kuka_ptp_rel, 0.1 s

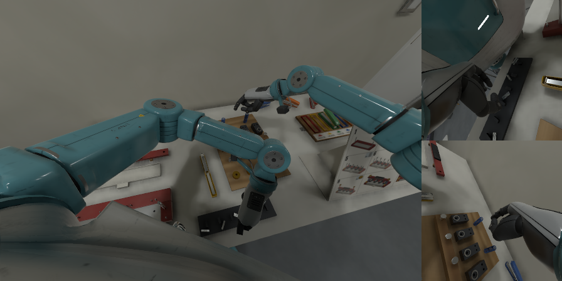R joints 90 16 -85 67 97 -49 -25, 600 24 147, 4 9 -99, 35 93 10, 0, tips 23 69 102, 21 99 126, 6 43 75. L joints 78 2 -94 96 105 -85 -87, 254 -42 58, 0 0 -100, 100 1 0, 9, tips 17 -30 106, 18 -65 108, 6 -43 74. Torso joints 268. Base. Camera 153 24 534, 56 20 -80, 33 -94 0

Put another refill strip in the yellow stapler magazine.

R: SET_thumb({thumb_x 1.1, thumb_y 3.6, thumb_z -4.6})
R: SET_index({index_x 0.2, index_y 1.0, index_z -0.2})
L: GRIP(9.2)
